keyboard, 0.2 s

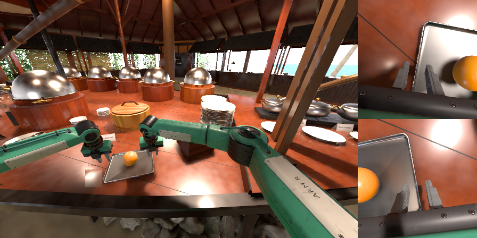R -142 451 509, -7 97 25, 97 0 25, 31. L -381 452 463, -7 97 25, 97 1 25, 30. Camera 520, 0 43 90, 100 0 0

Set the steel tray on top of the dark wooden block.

R> a1 f2 L> f4
